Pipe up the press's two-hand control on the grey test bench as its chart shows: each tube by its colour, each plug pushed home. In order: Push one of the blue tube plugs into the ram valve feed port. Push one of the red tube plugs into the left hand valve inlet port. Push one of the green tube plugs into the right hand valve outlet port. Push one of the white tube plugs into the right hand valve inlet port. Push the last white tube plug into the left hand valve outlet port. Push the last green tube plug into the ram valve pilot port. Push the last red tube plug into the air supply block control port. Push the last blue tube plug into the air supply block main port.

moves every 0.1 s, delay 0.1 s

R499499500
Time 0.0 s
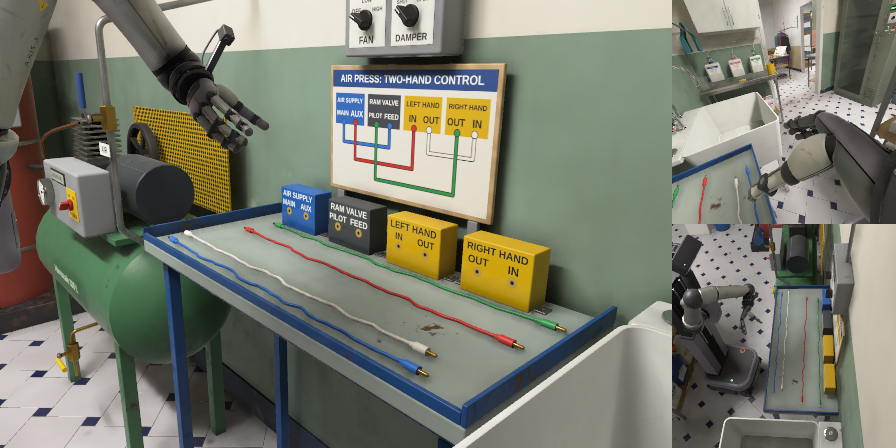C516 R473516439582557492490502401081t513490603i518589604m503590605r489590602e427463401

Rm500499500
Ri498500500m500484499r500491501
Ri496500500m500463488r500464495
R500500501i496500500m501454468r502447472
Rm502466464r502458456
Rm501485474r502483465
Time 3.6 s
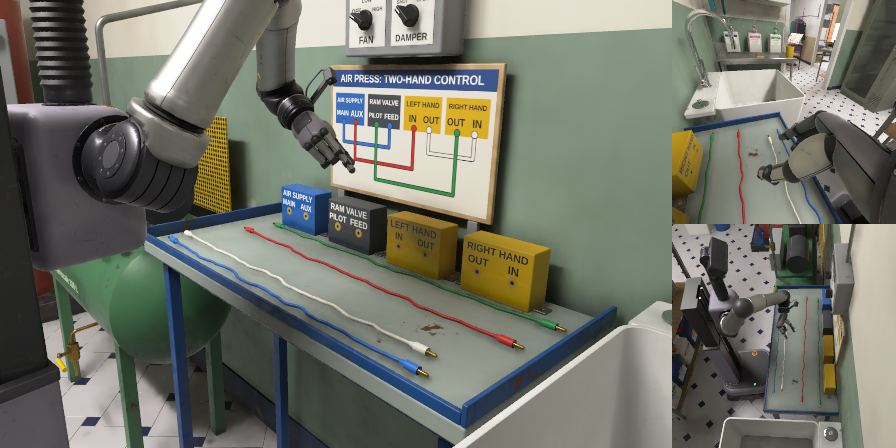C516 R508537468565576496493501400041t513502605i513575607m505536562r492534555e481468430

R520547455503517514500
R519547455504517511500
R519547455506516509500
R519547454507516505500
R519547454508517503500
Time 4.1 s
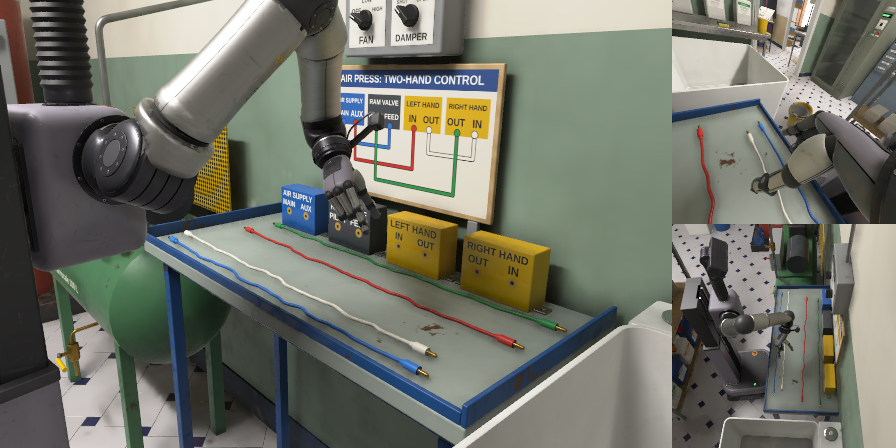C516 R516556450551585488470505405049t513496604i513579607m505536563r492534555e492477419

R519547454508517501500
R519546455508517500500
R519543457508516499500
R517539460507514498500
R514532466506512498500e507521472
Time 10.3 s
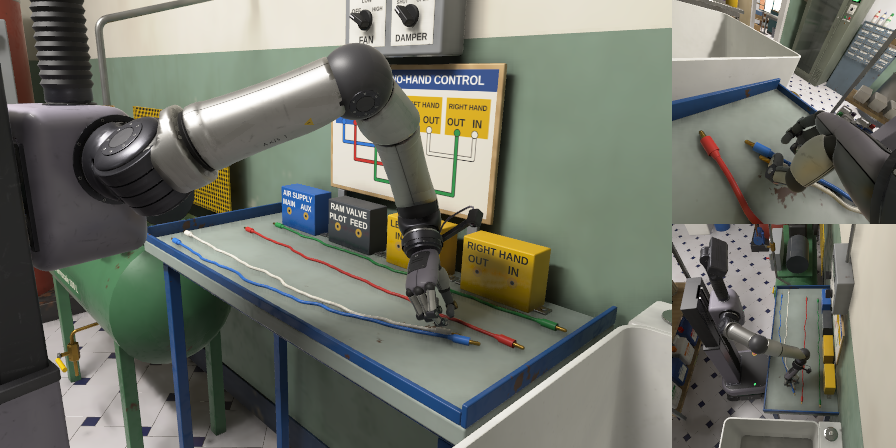C516 R544587435543587478454500411009t514524590i515554592m505537562r491534556e507499422

R501504498500487500500
R501505497500487500500
R501509498500489500500
R501513498500491500500
R500515499
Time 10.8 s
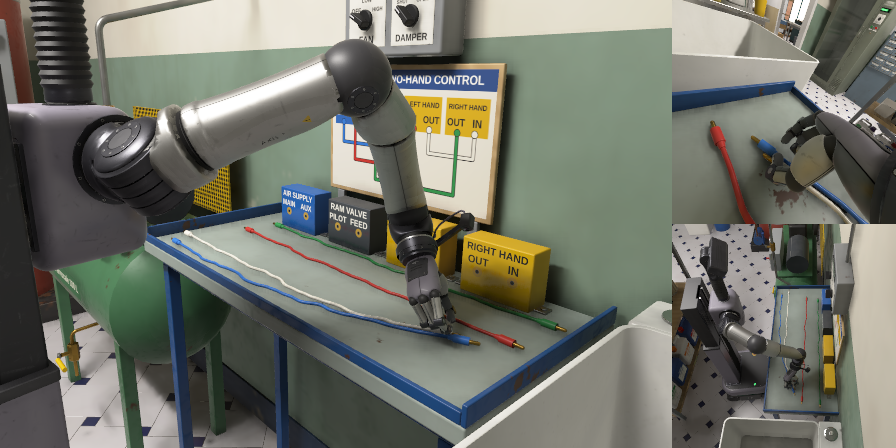C516 R545590434546587485469500405009t514524590i515554592m505537562r491534556e507499421

R499515500
R499511500t500500501
Rt499501503i500495500
Rt497501504
Rt497500504i500499500
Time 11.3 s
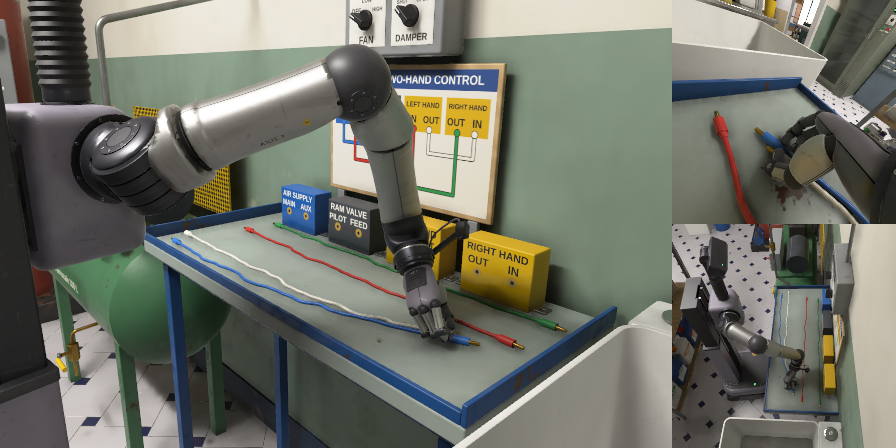C516 R545593435547587486471501404003t518529587i515552593m505537562r491534556e507500422

Rt497499504
Rt497499504
Ri500500499
Rt497495504i500497499
Rt497497503i501494497m500500498r500500499
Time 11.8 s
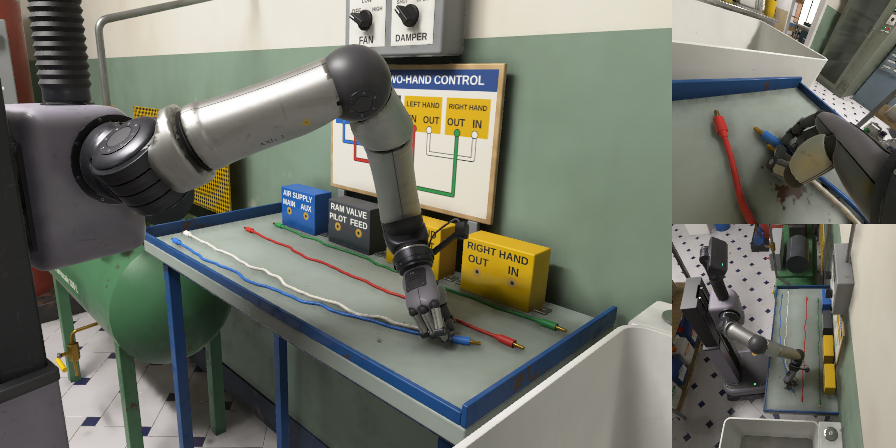C516 R545593435547587486471501404001t518532586i515554592m505537562r491534556e507500422

Rt498501502i502491496m500500497r500500497
Rt498503501i502490495
Rm500500497r500500498
Rt498499503i501494497r500500498
Rt497497504i500497499m500500497r500500498
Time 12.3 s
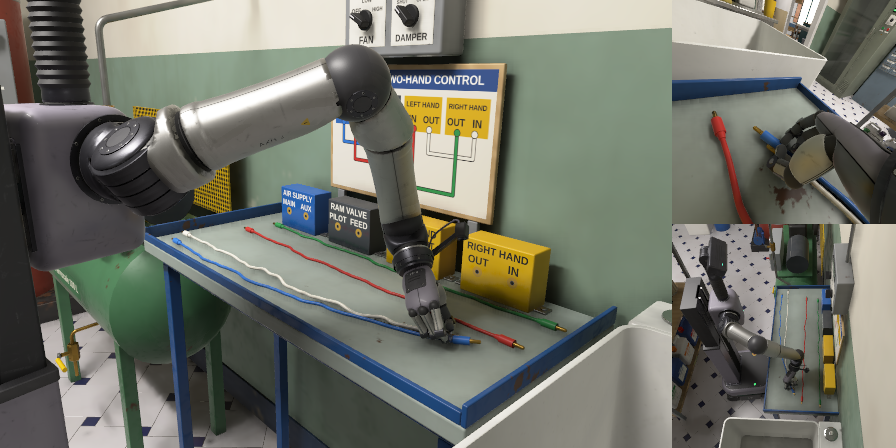C516 R545593434547587486471501404000t518534584i516547589m505537559r492534553e507500422

Rt497496505i499500502r500501498
Ri500500502m500500499
Rm500500501
Rt497498504i500499501r500500501
hold
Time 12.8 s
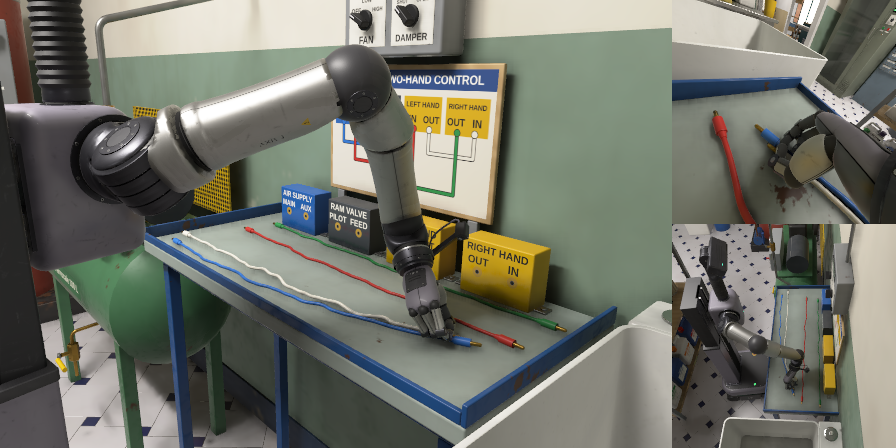C516 R545593434547587486471501404000t518534585i516546590m505537557r491535551e507500422

hold
Rt498497504i500500501
Rt497493504i499504501m500500502r500499502
Rt497489505i499509502r500499504
Ri499510501m500500502
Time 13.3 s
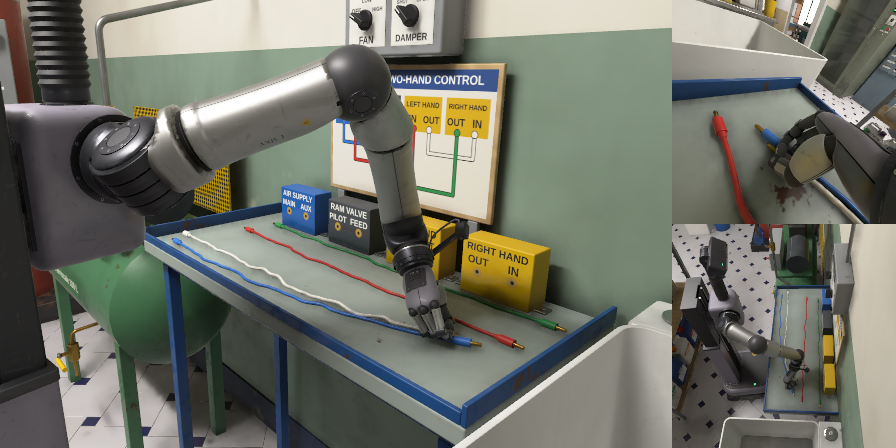C516 R545593434547587486471501404000t517532585i516549590m505537559r492534553e507500422

Rt496488506i498510502m500500502
Rt495488506i498507502m500500503
R500503499t495489506i499506502
R499496498t494490505
R498489497t493492504
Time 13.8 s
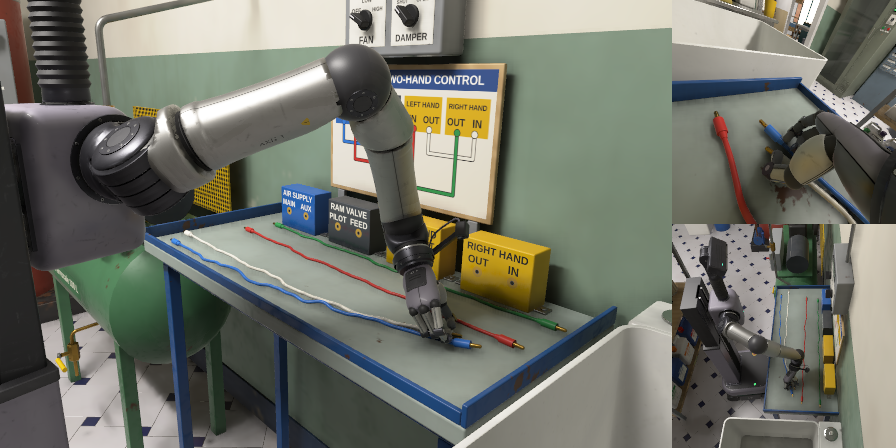C516 R545592435547587487471501404013t517521589i514559591m505536562r492534555e507500421

R498481496t495497502
R497478498t501504500i500497500
Rt503506498
R498492500
Ri500499499
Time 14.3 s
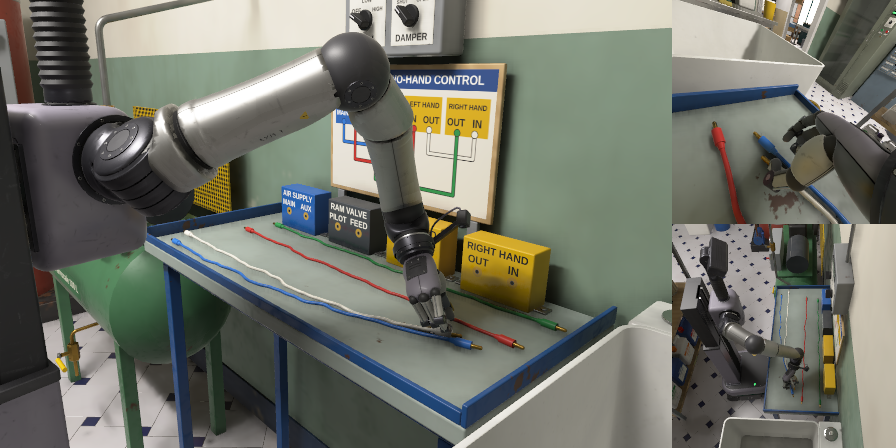C516 R544587433547587486471500404014t513520591i514558592m505537562r492534555e505496418

hold
hold
hold
R501504497
R502510495t500501499i500497499m500500499r500500499
R502515494t500501500i500497500m499500500r500500501
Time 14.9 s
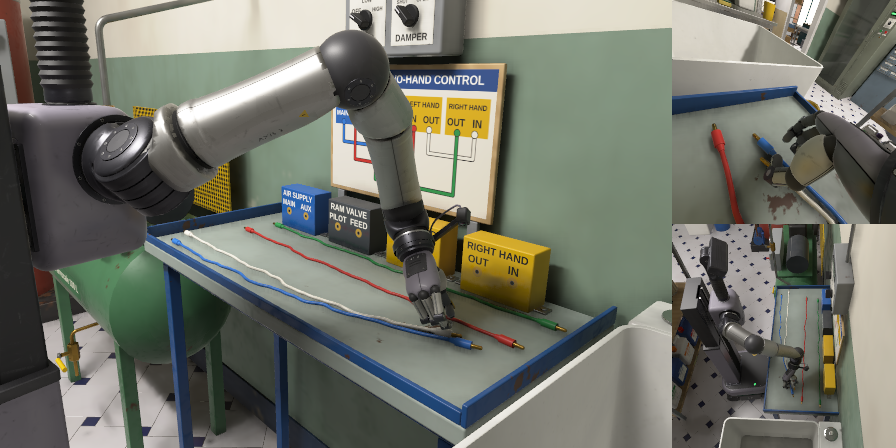C516 R545587433547587486471500404012t514522590i514557591m505537562r492534555e506497418

R501518495i500498500r500500501
R500517497t501505499i501495498m500500498r500500498
R500515499t500501500i500499500m500500501r500500499
Rt500503500i501496499m500500499r500500499
Rt499502501i501496499m500500497r500500498
